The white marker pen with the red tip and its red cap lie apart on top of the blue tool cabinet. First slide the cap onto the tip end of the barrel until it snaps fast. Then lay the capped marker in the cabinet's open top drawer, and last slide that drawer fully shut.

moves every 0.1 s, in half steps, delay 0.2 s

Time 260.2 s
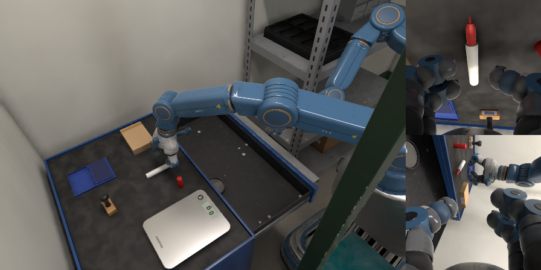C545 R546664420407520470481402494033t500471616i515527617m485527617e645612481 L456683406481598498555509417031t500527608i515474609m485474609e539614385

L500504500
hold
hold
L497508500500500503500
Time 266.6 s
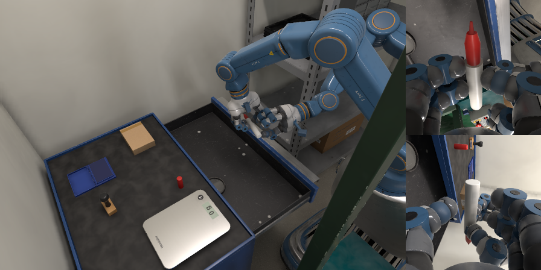C545 R541666418407519470481402494033t500471616i515527617m485527617e640615478 L530667427530595489592475531012t500519608i515484609m485484609e567576392

R489502495
R496500498
hold
hold
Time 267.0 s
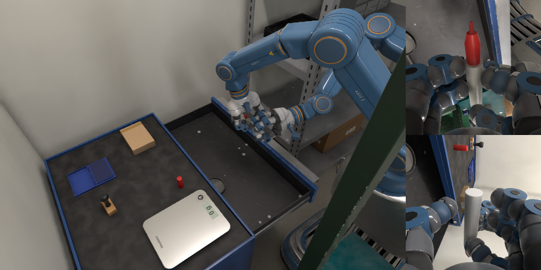C545 R536668417407520470481402494033t500471616i515527617m485527617e637617476 L530667427530595489592475531012t500519608i515484609m485484609e567576392

Rt500505500i500496500m500496500
R500500500
Rt500505500i500495500m500495500
Rt500505500i500495500m500495500
Rt500505500i500495500m500495500
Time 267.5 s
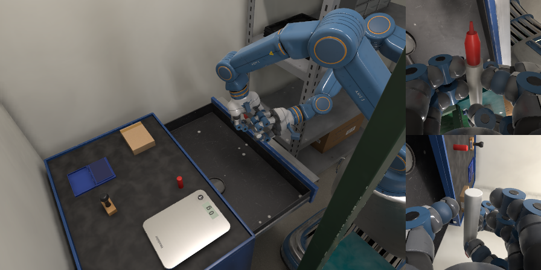C545 R536668417407520470481402494029t500474616i515525617m485525617e637617476 L530667427530595489592475531012t500519608i515484609m485484609e567576392

Rt500505500i500495500m500495500
Rt500505500i500495500m500495500
Rt500505500i500495500m500495500
Rt500500499i500495500m500495500
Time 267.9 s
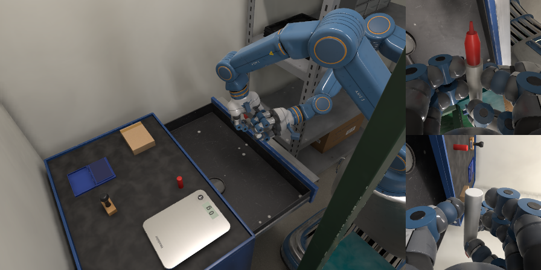C545 R536668417407520470481402494019t500479616i515521617m485521617e637617476 L530667427530595489592475531012t500519608i515484609m485484609e567576392

Rt500502499i500499499m500499499
Rt500509495i500494496m500494496
Rt500516490i500489493m500489493
Rt500520487i500485491m500485491
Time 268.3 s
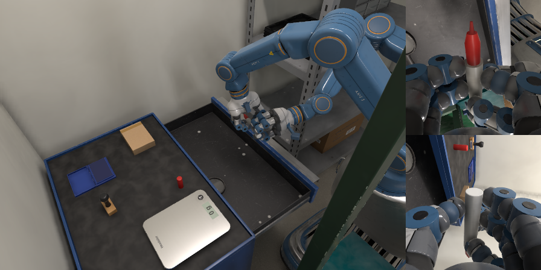C545 R536668417407520470481402494015t500480616i515518618m485517618e637617476 L530667427530595489592475531012t500518608i515484609m485484609e567576392

hold
hold
hold
hold
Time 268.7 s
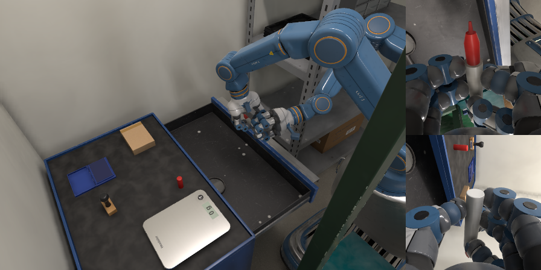C545 R536668417407520470481402494011t500483615i515517617m485517617e637617476 L530667427530595489592475531012t500518608i515484609m484484609e567576392

Lt500496498m501503499
R502498499
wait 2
Lt500498499i500502499m500501499
L500498500t500500499i500501500m500500499
L498496501t500501500i500499500m500499500
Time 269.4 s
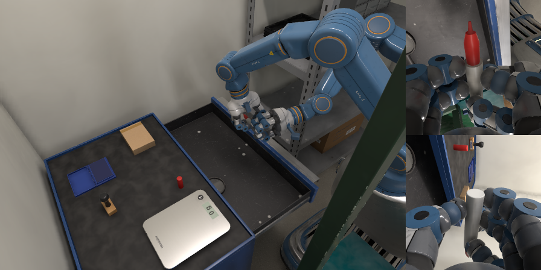C545 R536668417407520470481402494011t500483615i515517617m485517617e637617476 L530667427530595489592475531012t500518608i515484609m485485609e567576392

L497492500t500502500i500498500m500498500
L496484501t500502500i500497500m500497501
L491476501t500503500i500496500m500496500
L482470495500498503500t500507500i500492500m500491500
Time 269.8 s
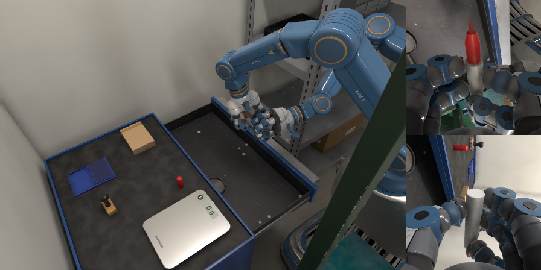C545 R536668417407520470481402494011t500483615i515517617m485517617e637617476 L529666427530595489592475531014t500520608i515482610m484484609e567576392

L470468489501496504500
R500498500502498499500 L454476476502494506500
R500498500503498500500 L438488460502490510500
R500500500508498501500 L424502448502488513500
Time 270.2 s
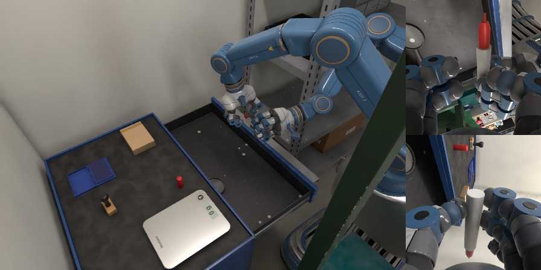C545 R536668417407520470481402494011t500483615i515517617m485517617e637617476 L524659426527596490592477533027t500526608i515476609m484477609e567576391

R502502499518494502500 L417512438503486515500
R500502497528490502500 L414518436504486517500
R502504499535488505500t500517489i500485491 L412518434504486519500
R502504499541486506500 L414518433504486519500
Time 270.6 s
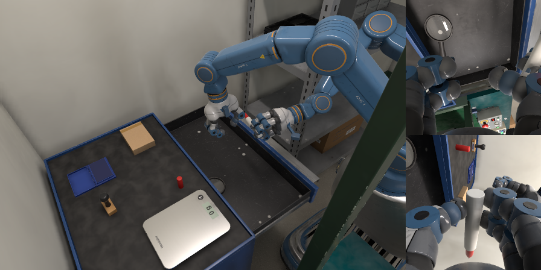C545 R536668417408522469483403483011t500483615i515517617m485517617e637615475 L507660414518598495590485541030t500527608i515474610m484475609e563578388

R500504500545484505500 L415518435504486517500
R499504498545484505500 L420522442503488515500
R500504497545484505500 L428528446502490513500
R502504499545486505500e493464469 L436536454501492509500
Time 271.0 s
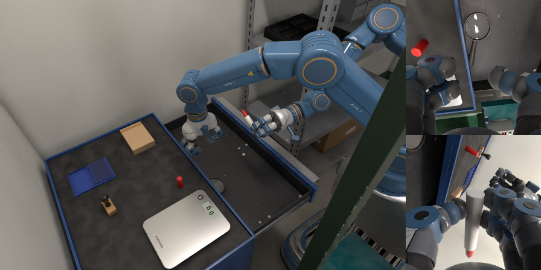C545 R536669416410528466491413452011t500483615i515517617m485517617e636607470 L487664399506600499586495550030t500527608i515474610m484474609e556584384

R500504497545486505500 L446542462502496506500
R499504498545484505500 L458542471
R499502498545484505500 L468536479
R500504497545484505500 L477526484
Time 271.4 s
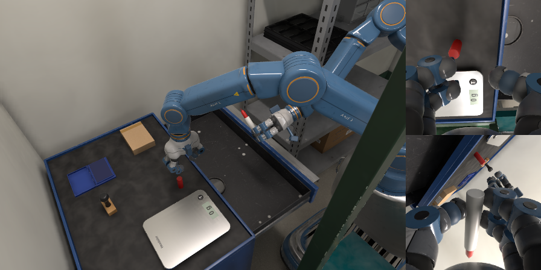C545 R536670416413536467501435424011t500483615i515517617m485517617e634599463 L474673389500600500584500554030t500527608i515474610m484474609e548594382

R502504499545486505500 L486518490
R502504499545486505500 L494508495
R500504497545484505500
R500504497547484504500
